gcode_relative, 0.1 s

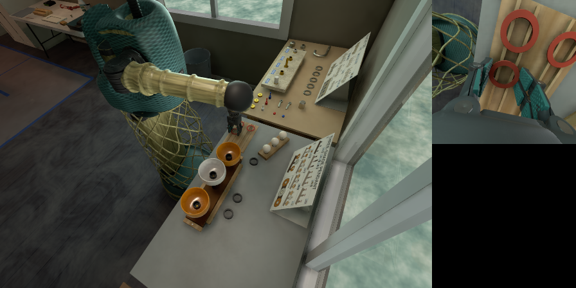R 441 115 28, 1 0 -100, 100 -8 1, 54. Base. Camera 828 -752 1144, -33 51 -80, 90 43 -10

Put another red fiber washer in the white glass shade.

G91 G1 X-0.3 Y-1.5 Z14.0 A0.0 B0.2 C0.0 S44.5
